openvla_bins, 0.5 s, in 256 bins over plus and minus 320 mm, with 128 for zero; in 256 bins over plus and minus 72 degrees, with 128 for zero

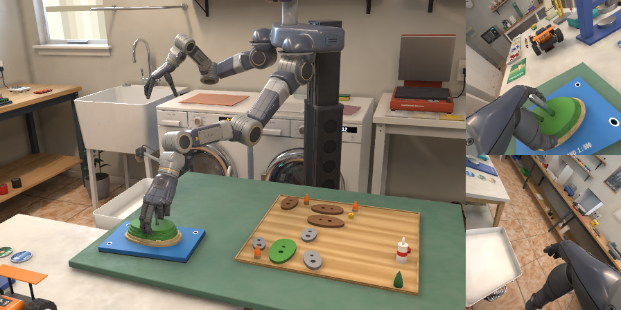R -301 -255 1922, 3 94 33, -98 10 -19, 96, tips 15 -12 123, 21 106 124, 4 106 125, -13 107 122, -28 104 102. L -223 191 1275, -8 93 36, 28 -32 91, 70, tips 15 -4 124, 24 -88 125, 6 -88 125, -10 -43 56, -22 -41 51. Base. Camera 657, -3 -94 -33

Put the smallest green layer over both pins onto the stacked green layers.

128 128 128 128 128 128 255 128 128 128 128 128 128 128 128 128 128 128 128 128 128 128 141 118 122 127 115 122 206 128 130 128 128 126 128 128 126 128 128 129 129 128 128 128 128 128 128
